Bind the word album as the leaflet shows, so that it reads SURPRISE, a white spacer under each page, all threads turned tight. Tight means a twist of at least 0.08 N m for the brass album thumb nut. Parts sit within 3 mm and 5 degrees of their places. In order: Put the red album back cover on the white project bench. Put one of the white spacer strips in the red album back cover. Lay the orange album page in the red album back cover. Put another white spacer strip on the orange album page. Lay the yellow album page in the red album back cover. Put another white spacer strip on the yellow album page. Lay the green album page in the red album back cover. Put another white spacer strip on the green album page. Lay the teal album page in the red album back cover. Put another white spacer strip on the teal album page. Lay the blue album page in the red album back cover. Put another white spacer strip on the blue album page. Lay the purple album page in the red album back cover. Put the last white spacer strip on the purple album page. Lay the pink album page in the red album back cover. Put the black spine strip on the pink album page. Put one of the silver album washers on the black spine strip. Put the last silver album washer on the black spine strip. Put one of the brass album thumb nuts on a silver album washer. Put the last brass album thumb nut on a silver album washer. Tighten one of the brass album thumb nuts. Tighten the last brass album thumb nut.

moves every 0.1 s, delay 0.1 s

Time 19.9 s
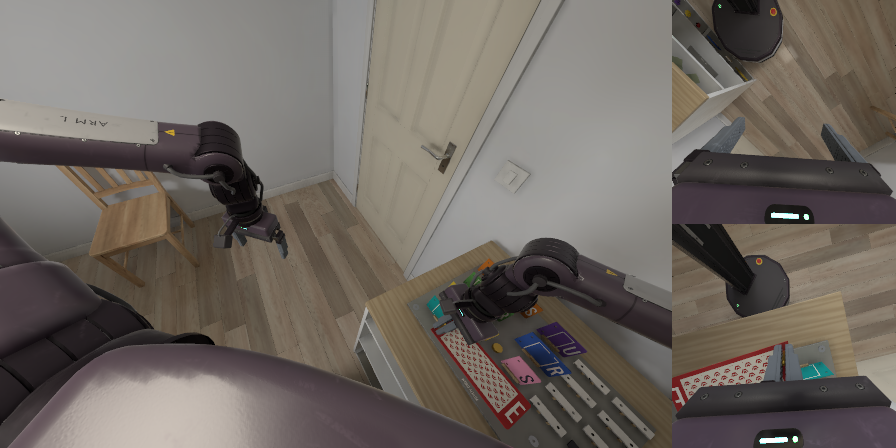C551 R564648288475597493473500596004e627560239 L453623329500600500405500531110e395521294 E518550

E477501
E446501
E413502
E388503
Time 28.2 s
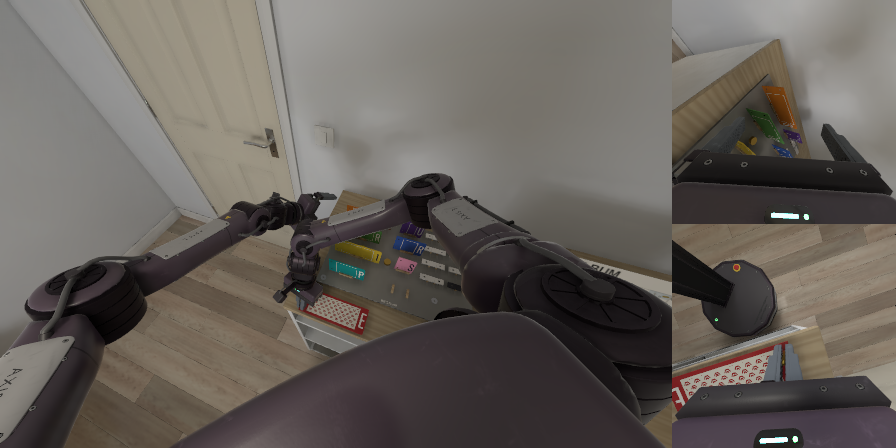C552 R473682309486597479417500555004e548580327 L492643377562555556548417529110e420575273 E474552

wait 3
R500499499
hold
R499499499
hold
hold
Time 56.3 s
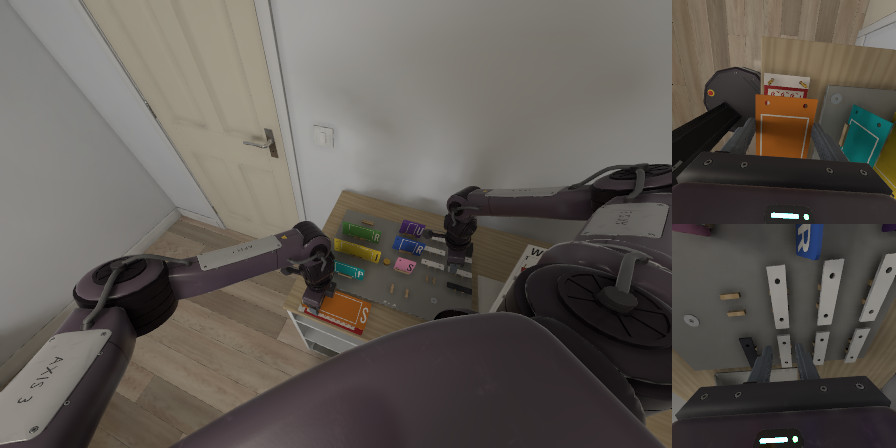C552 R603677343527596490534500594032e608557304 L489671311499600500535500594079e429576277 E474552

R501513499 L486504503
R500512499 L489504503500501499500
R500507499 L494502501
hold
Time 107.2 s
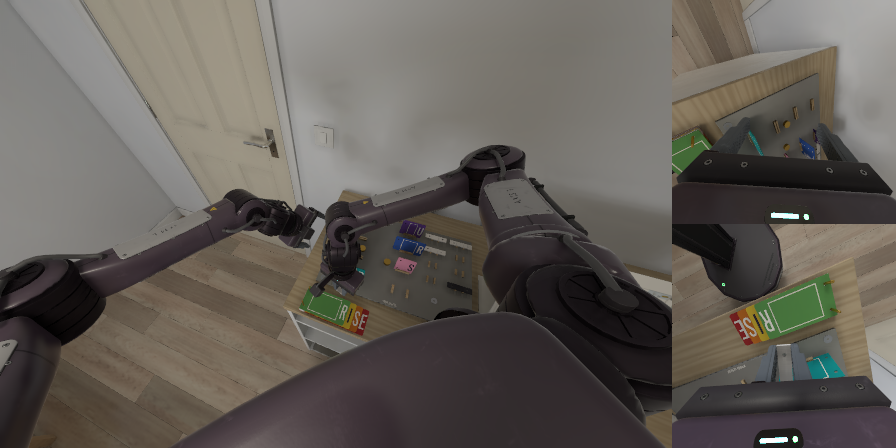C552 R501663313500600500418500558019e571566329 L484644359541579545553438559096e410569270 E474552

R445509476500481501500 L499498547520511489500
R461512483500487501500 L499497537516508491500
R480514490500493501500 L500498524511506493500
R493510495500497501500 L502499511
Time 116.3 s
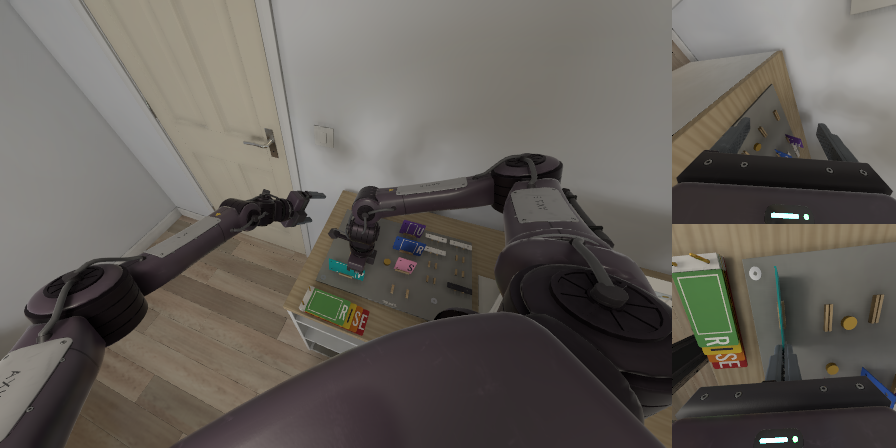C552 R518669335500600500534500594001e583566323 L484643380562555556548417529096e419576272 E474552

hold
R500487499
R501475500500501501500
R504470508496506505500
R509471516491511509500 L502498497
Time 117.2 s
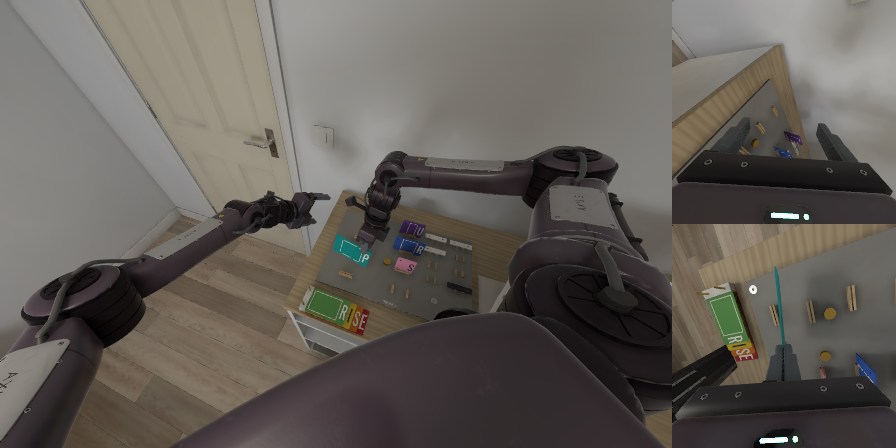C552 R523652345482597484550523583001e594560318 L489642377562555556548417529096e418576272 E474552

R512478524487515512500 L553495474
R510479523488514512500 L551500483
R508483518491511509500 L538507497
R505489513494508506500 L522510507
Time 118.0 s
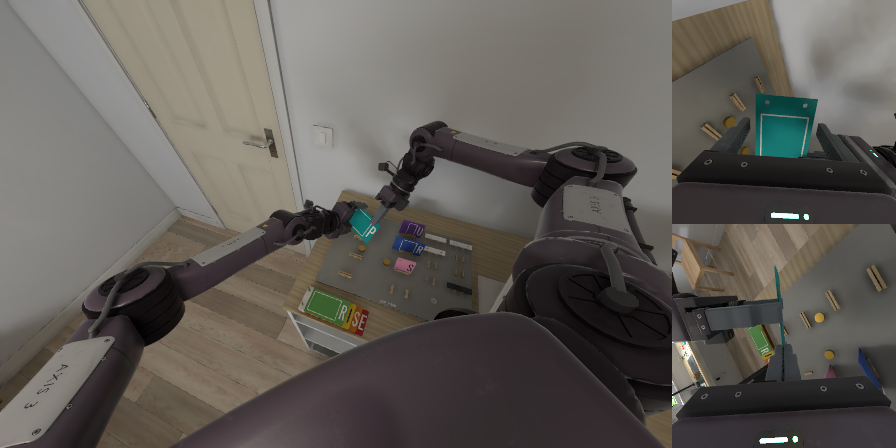C552 R529640360452583471562555556001e595558316 L517644370562555556548417529096e429581274 E474552

L500499498
hold
R501500498 L501500499
R501500498 L500500499
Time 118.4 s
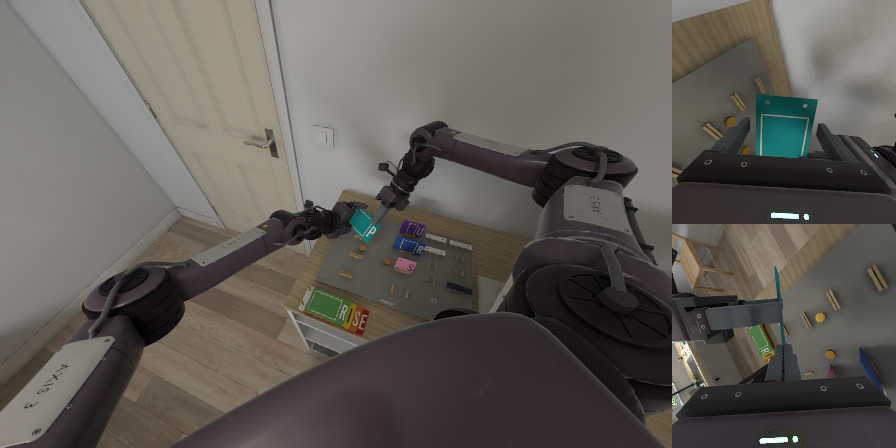C552 R529639360452583471562555556001e596558316 L518644370562555556548417529096e429581274 E474552

hold
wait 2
R500499498
L500499498500500500460
L500499498500500500460
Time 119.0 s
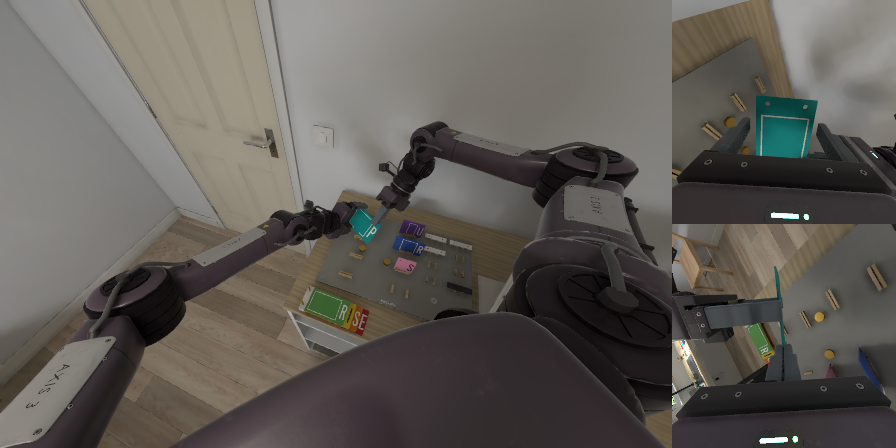C552 R530640360452583471562555556001e596558316 L518644370562555556548417529096e430581274 E474552

L499499498500500500460
L499499498500500500460
L499499498500499500460
L499499498500499500490
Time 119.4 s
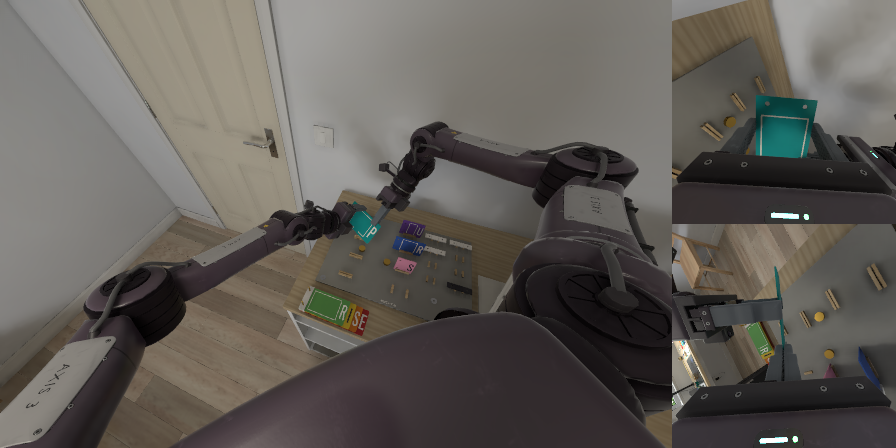C552 R530640360452583471562555556001e596558316 L518644370562555556548417529079e430581274 E474552

L499499499500500500490
L499499499500500500490
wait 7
L498498498
hold
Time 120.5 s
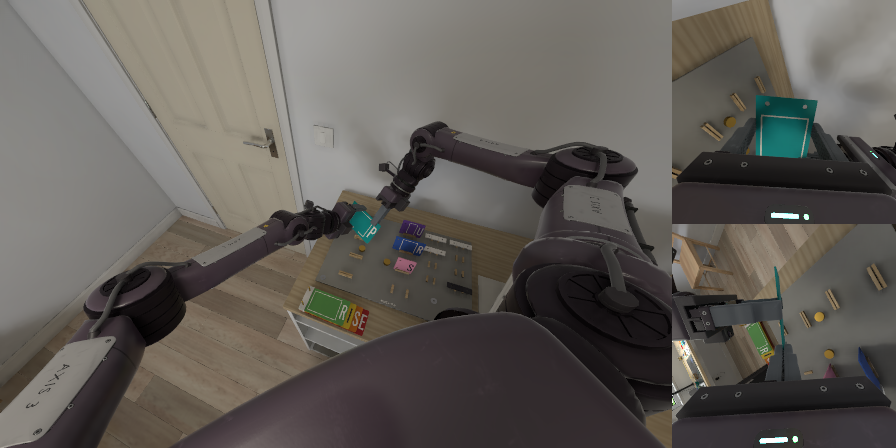C552 R530640360453583471562555556001e596558316 L518644370562555556548417529079e430581274 E474552

L498498498
hold
hold
R500499498500500500531
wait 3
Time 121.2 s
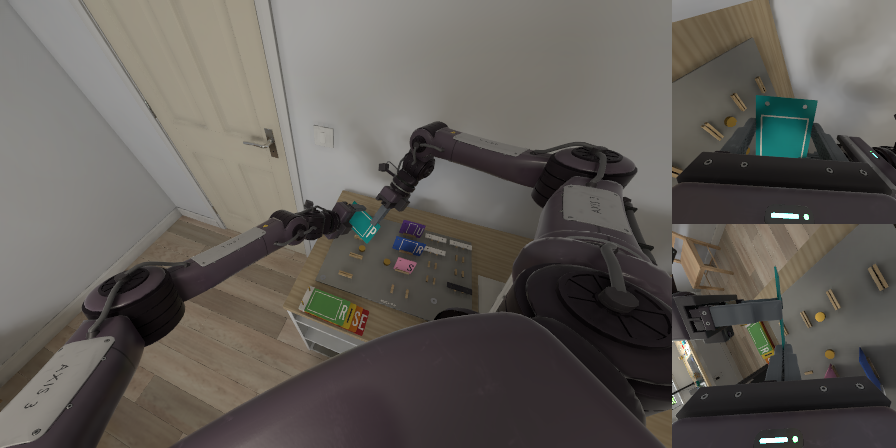C552 R529640360452583471561555556001e596558316 L517644370561556556548417529079e429581274 E474552

hold
hold
hold
hold
R503494501
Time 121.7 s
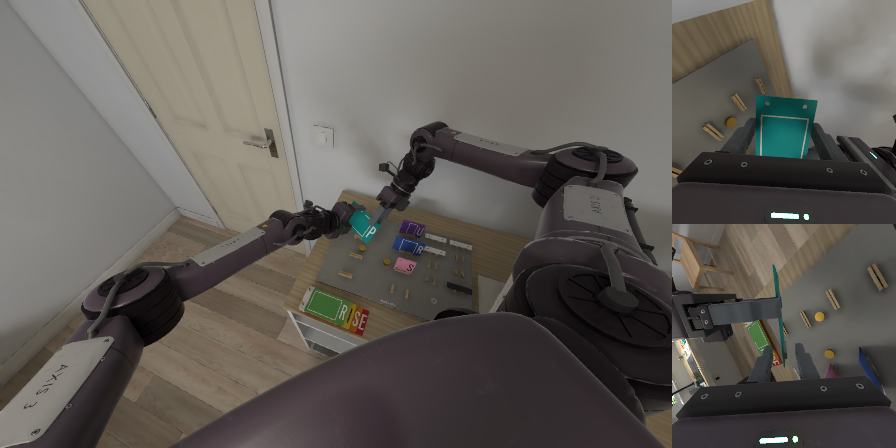C552 R530640360452583471562555556032e596558316 L517644370561555556548417529079e429581274 E474552

R510484505e497491503
R524487510503497497500e496485505 L496498493499499501500
R540504516508491492500e491487506 L490496485497498502500
R550520519512487489500e489495509 L486500475493496504500e482493498
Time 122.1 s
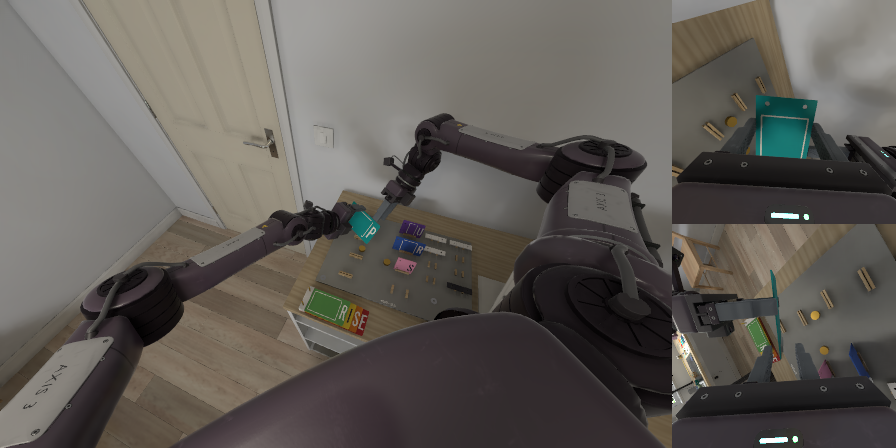C552 R535636363454584471561553558032e596555316 L517644369561556556548418530079e428581274 E474552

R553527520513485488500e489500508 L485511466488493507500e487494499
R554531519513485487500 L486517460484490510500e493496499
R554533518513485487500 L486518457482489511500e499497501
R553535508513485487500 L485519456482489512500
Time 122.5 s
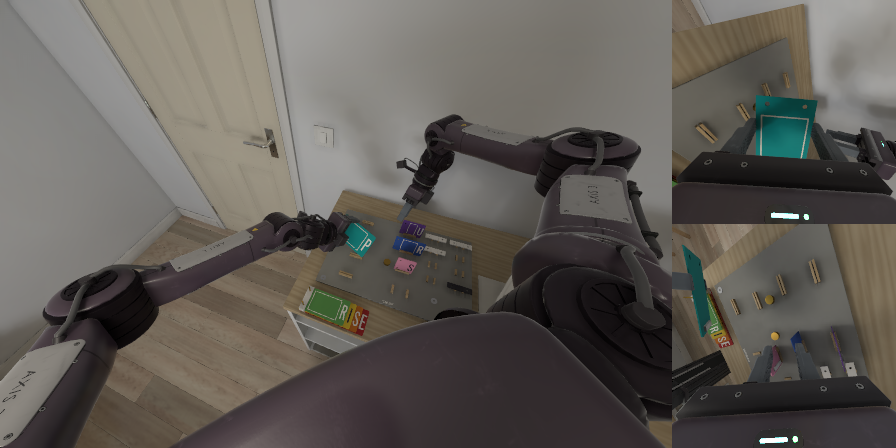C552 R558647372475595480554531578032e594553318 L511648356549570552551429548079e421579272 E474552

R549538493512486488500 L484520455482489512500
R543540480511489490500 L485519454481489511500
R535539472509491492500 L485517454481489511500
R525534474506493494500 L485517454481489512500
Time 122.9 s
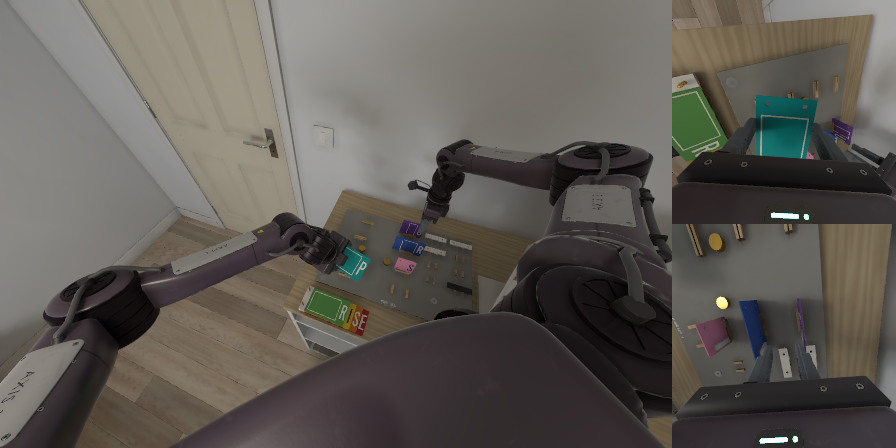C552 R579664372494600494540508591032e600556313 L504656337528589536551454573079e422579272 E474552

R512527485504496497500 L484518454481488512500
R503518494502499499500 L483519456482489511500e520501506
R500509498 L481519460483490511500e518493508
R499503499 L480517470486492509500e513490508
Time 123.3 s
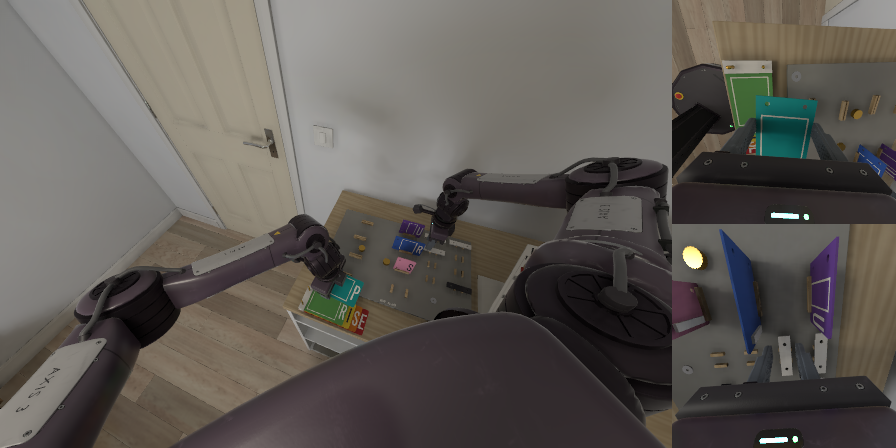C552 R586677365500600500534500594032e603559310 L497664318508599513542484589079e428581274 E474552

L481514486492495505500e505491505
L485509496e500491504
R500498498 L491504499e500491503
L496501499e502495502
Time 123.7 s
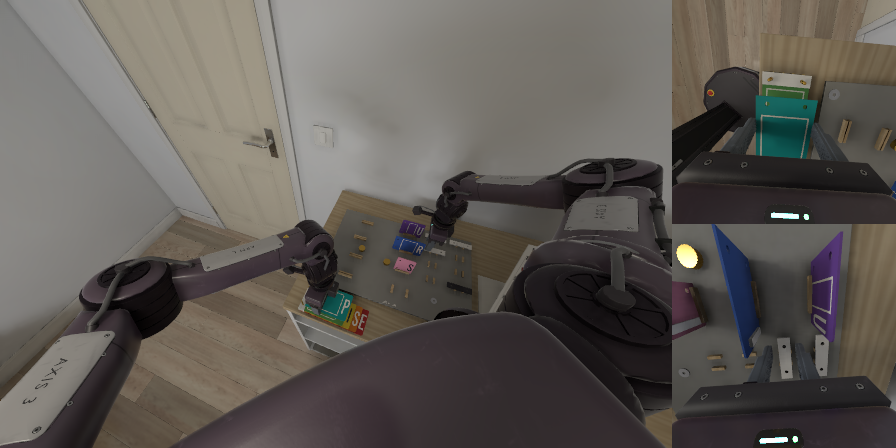C552 R586677365500600500534500594032e603559310 L490670311499600500535500594079e430577276 E474551

L499500499
hold
hold
hold
hold
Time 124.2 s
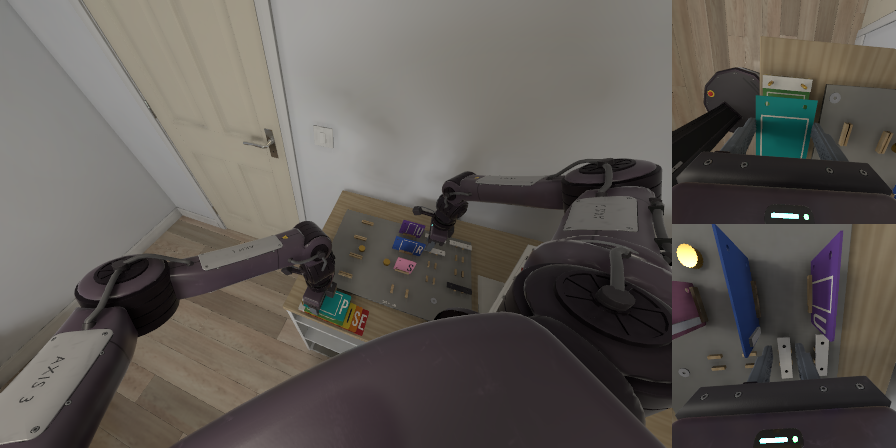C552 R586678365500600500534500594032e603559310 L489671311499600500535500594079e429576277 E474552

R499498498
R498497498
hold
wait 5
R499505499 L493500501
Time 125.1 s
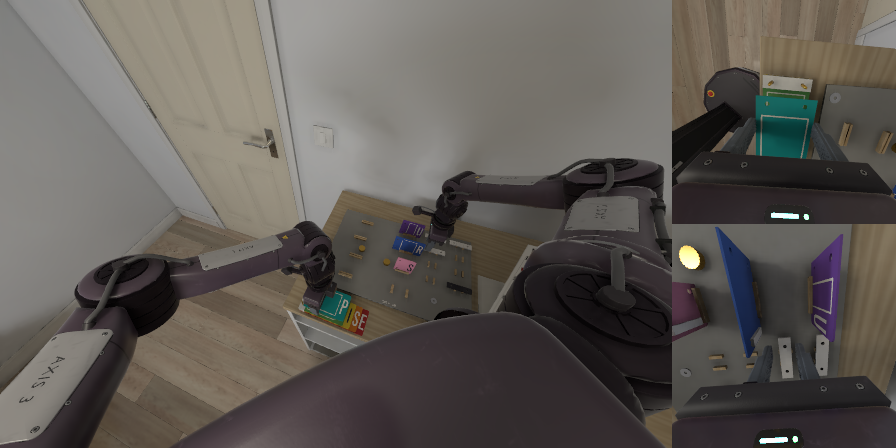C552 R586677365500600500534500594032e603559310 L489671311499600500535500594079e429576277 E474552

R500512499500500499500 L487502503
R500515499 L486504504499500499500
R499512499 L489504503
R500506499 L494503500
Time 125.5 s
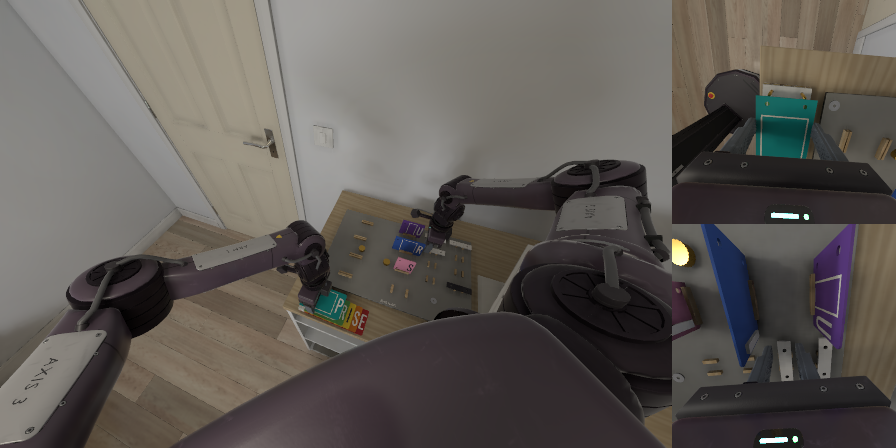C552 R586682365500600500534500594032e600561312 L485672313500600500535500594079e427576276 E474552

R500501498
L500499498
hold
hold
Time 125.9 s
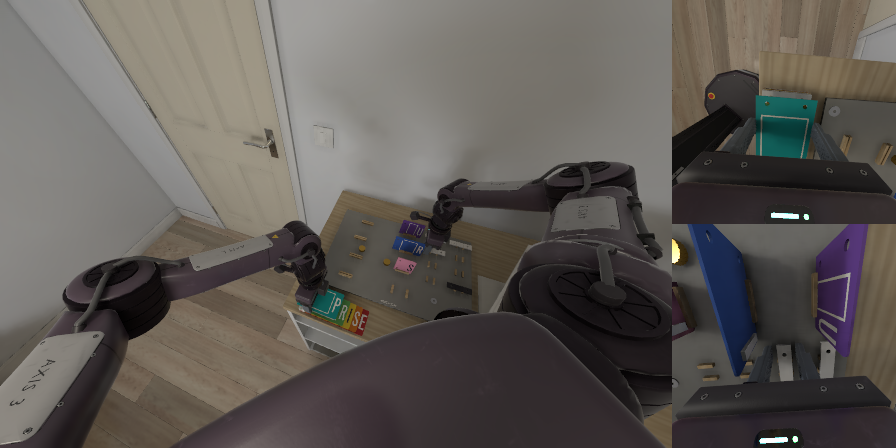C552 R586684365500600500534500594032e600562312 L484673313500600499535501594079e426576276 E474552

hold
R499499499500500500468 L499502499
L500506499501501500500
L500508498
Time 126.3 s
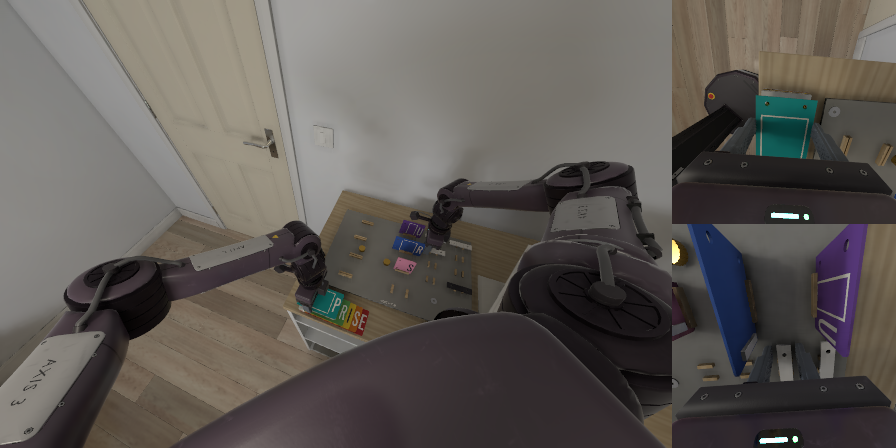C552 R586684365500600500534500594032e600562312 L484674313500600499536500593079e427576275 E474552

L499510498
L499514499
L500517499
L500512499
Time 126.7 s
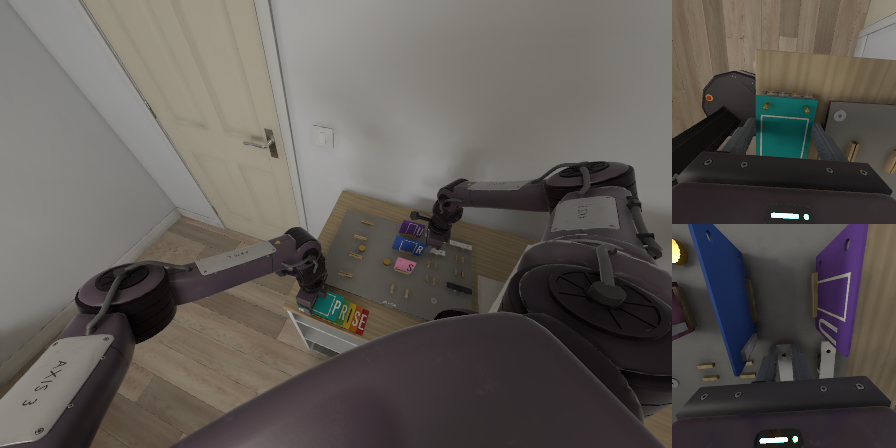C552 R586684365500600500534500594019e600562312 L483680313500600500536500593079e428579275 E474552

hold
hold
R500485499 L499499498500500500518
R499470499
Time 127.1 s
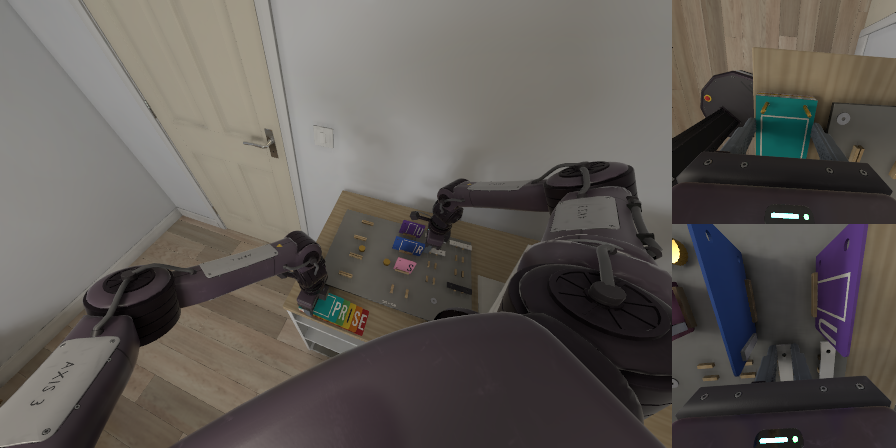C552 R586684365501600499534500594019e600562312 L484682313500600500536500593079e429580275 E474552

R498456497500499500500
R494448494500497500500
R478455486500491500500 L500498499
R461468477500484500500
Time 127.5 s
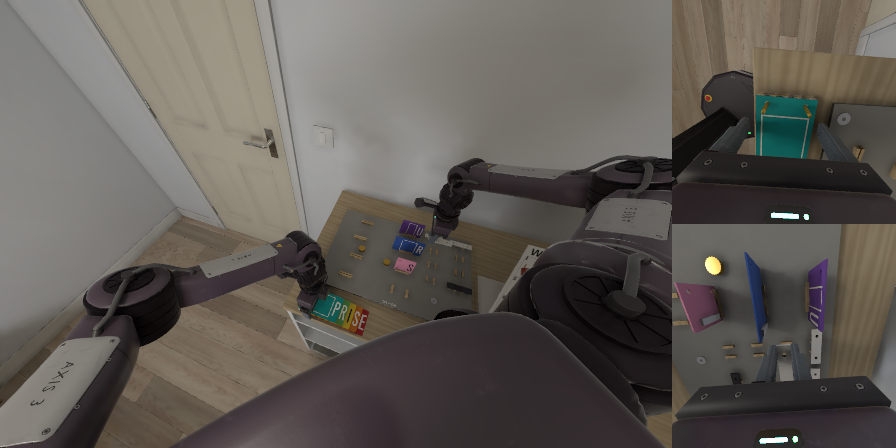C552 R584664364500600501530499595019e607556306 L483682313500600500536500593097e429580275 E474552

R450482473499480499500 L499498499
R446493470499479500500 L499495499
R445497469500478500500e490499514 L499485499
R446498468500477500500e486498518 L499473501501500500500
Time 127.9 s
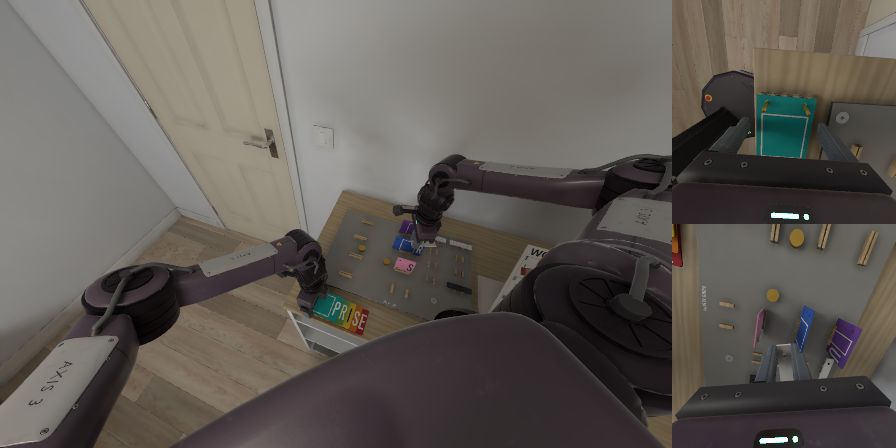C552 R563658352501600500500500600019e608554304 L484680313500600500536500593097e429580275 E474552

R446498469500478500500 L500461513505503497500
R447500468499478500500 L499454527510506494500
R446501469499478500500 L499454539514508491500
R445502469500478501500 L499459545516510489500e476478496
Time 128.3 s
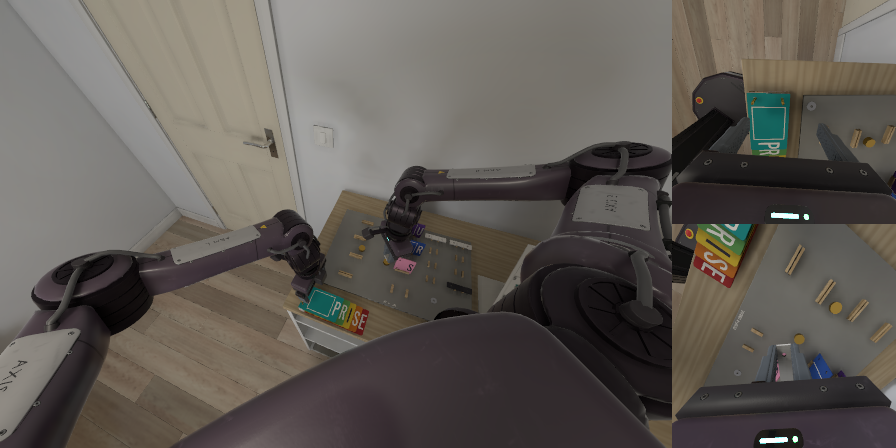C552 R539658339501600500466500594019e601554313 L483663322506599511542488590097e422572276 E474552

R445503469500478501500 L499469548518511489500
R446505469500478500500e452506529 L500479549519512489500
R447507469500478500500 L500485550519512488500
R447507470500478500500 L499488550519511488500
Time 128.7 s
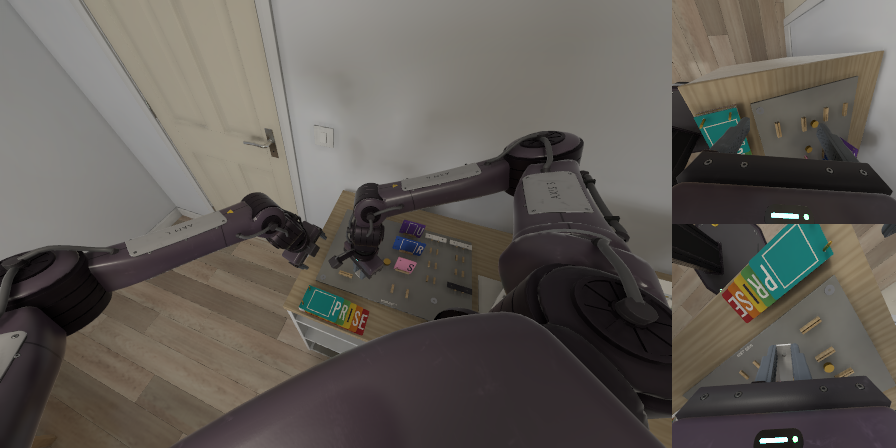C552 R516660325501600500437500577019e584557325 L484650344526591533551458575097e413566273 E474552

R447508470500478500500 L499490550519511488500
R447508469500478501500e441511511 L500491549519511488500
R449508470500479501500e440510505 L500491547519511488500
R453509472500481500500e444511500 L500490543518510489500
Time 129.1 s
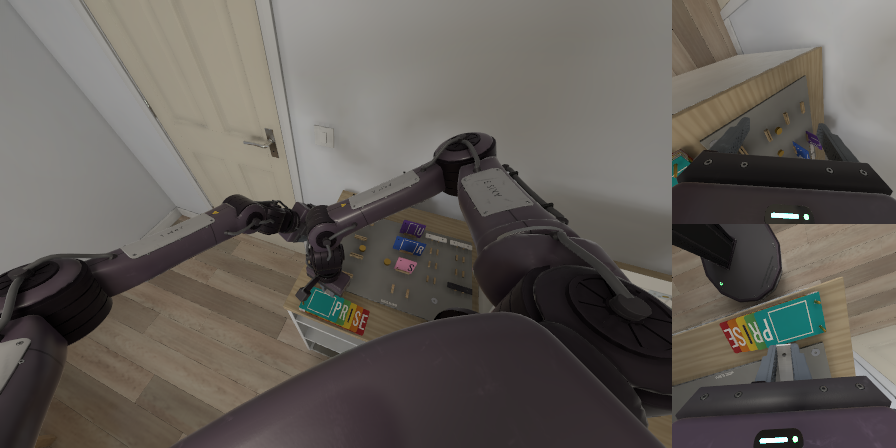C552 R493664312500600500414500552019e559562332 L484646367548572550552431550097e412569271 E474552

R468512480500487500500e460510497 L500492533515508491500
R484514489500493501500 L500495522510505494500
R494510495500497501500 L501497510505503497500
R498504498 L502498502502501499500
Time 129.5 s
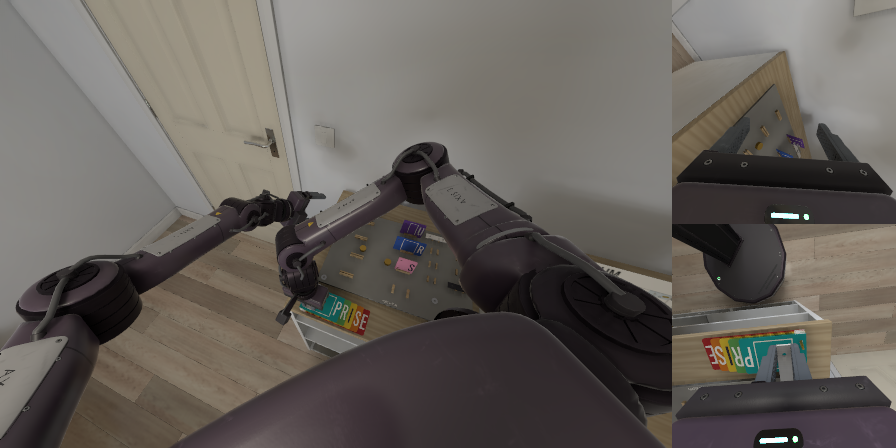C552 R481669305500600500407500536019e541566331 L484643380561556556548418530097e419574273 E474552

hold
hold
hold
hold
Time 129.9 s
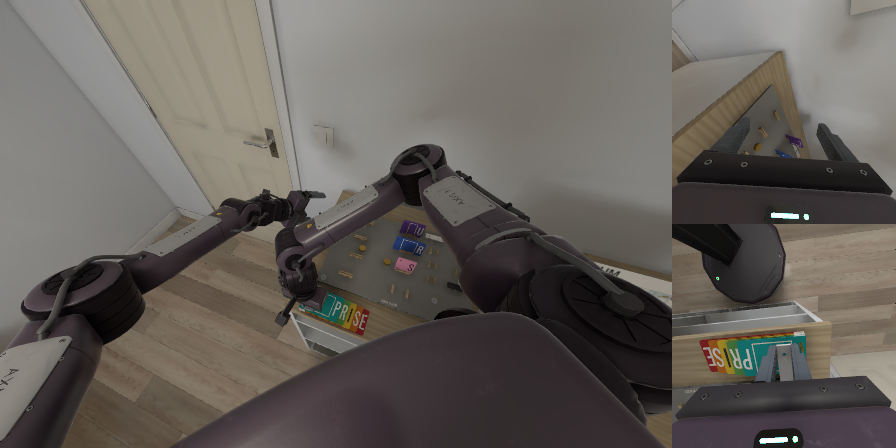C552 R480670305500600500407500536019e540567331 L484643381561555556548417529097e419575273 E474552

hold
hold
R501500499 L501499497
R501500499 L502499497
R501500499
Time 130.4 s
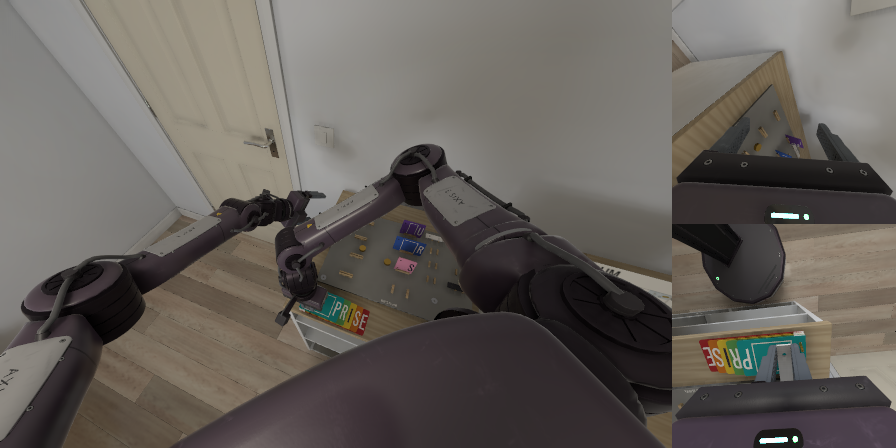C552 R480670305500600500407500536019e540567331 L484643380561555556548417529097e419575273 E474552

hold
hold
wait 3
R493501504
R486503508500500499500
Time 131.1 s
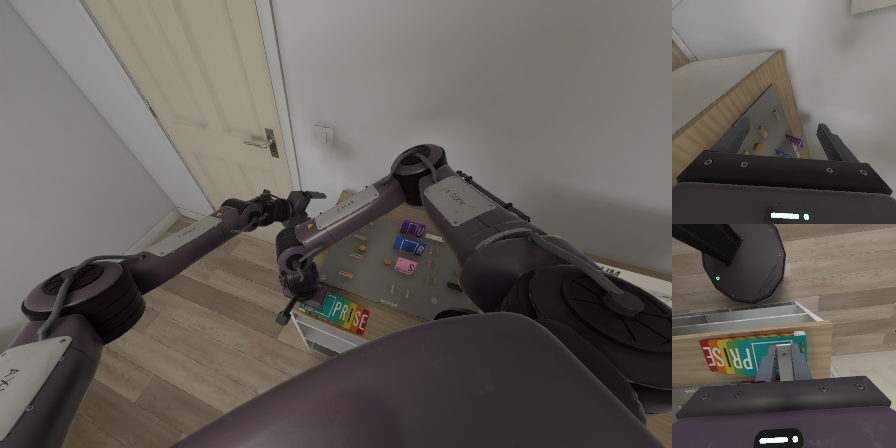C552 R481670305500600500407500536019e540567331 L484643380561555556548417529097e419575273 E474552

R484505508
R487506507
R493504503
hold
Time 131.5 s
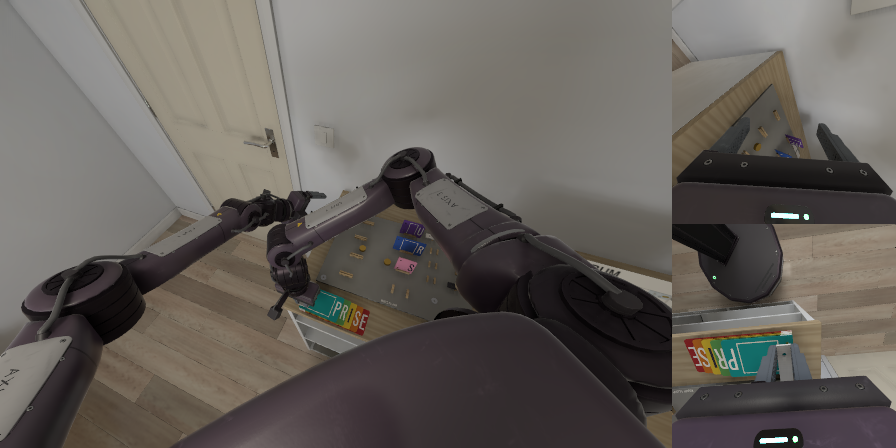C552 R475672309501600500407501536019e535568330 L484643380561555556548417529097e419575273 E474552

hold
hold
R500503500500499500500
R500506500
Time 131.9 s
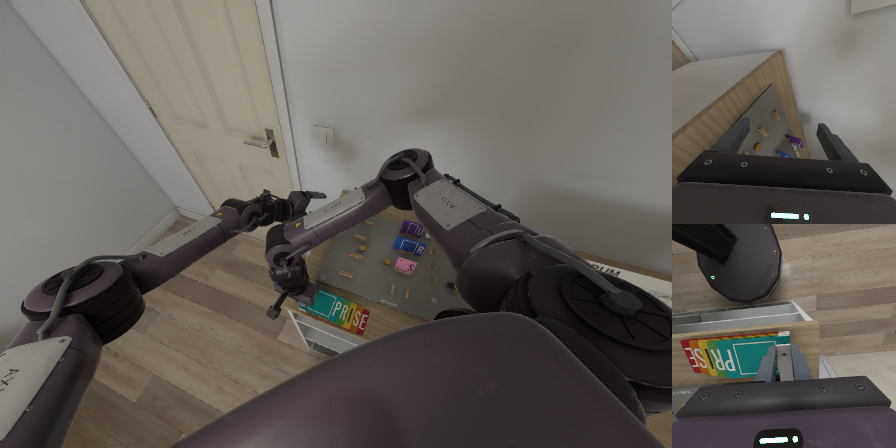C552 R474673309501600500407501536019e535569330 L484643380561555556548417529097e419575273 E474552

R500507499
R500508499
R501513499
R501517499
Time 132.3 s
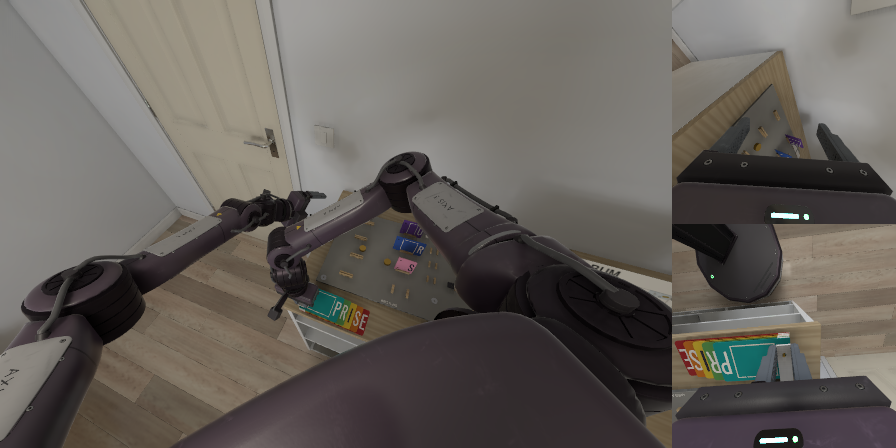C552 R474676309501600500406501535019e534570329 L484643380561555556548417529097e419575273 E474552

R500511499
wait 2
R500499498500500500513
hold
R500499499
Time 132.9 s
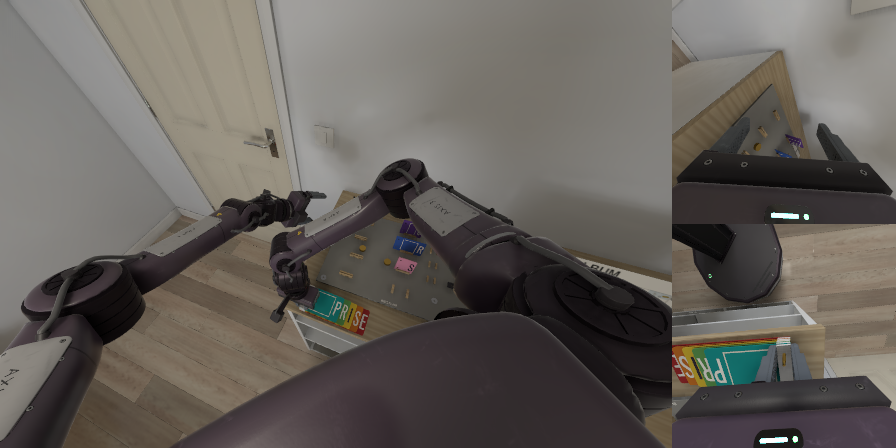C552 R474681309501600500406501535019e534573328 L484643380561555556548417529097e419575273 E474552

hold
hold
hold
R500497499
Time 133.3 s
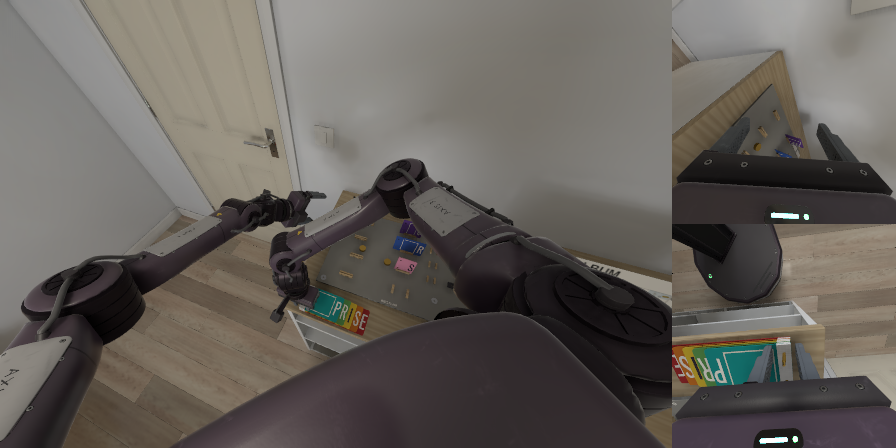C552 R474681309501600500406501535032e534573328 L484643380561555556548417529097e419575273 E474552

R500487499
R502475500500501500500
R512468504500505500500
R523466510500510500500e528479509
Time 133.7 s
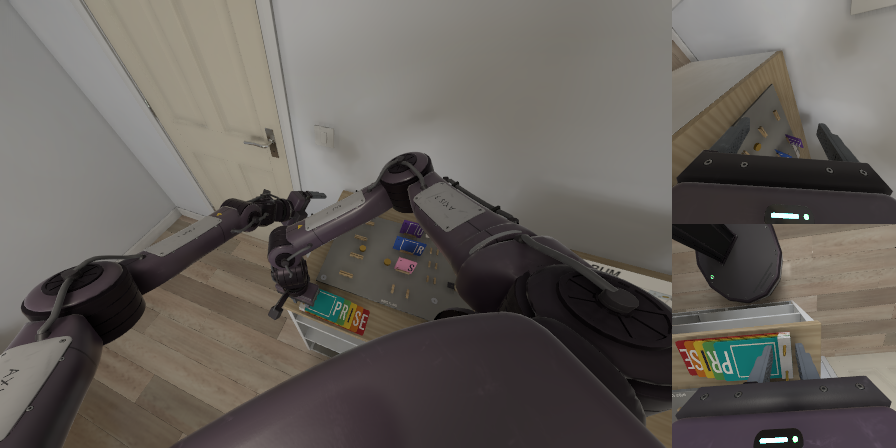C552 R475674310501600500407501537032e535570329 L484643380561555556548417529097e419575273 E474552

R538476518500516500500e541482507
R549487523500521500500
R554493525500524500500
R553493526500524500500
